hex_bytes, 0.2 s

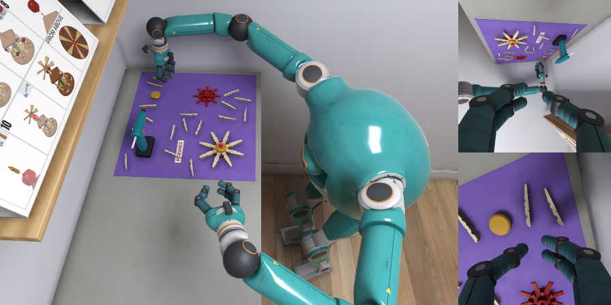R -264 1006 1071, -1 100 1, 36 0 93, 18, tips 0 -18 146, 12 17 146, -12 17 147. L -44 787 430, -26 39 88, -96 -21 -19, 20, tips 0 19 145, 12 -18 147, -12 -18 147. Base. Camera 1067, -1 82 57, 100 1 0

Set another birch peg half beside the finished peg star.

8C99608578017FF4A7DB4800800800800800800800800800800800800800800800D5F800800800800800800800800800800800800
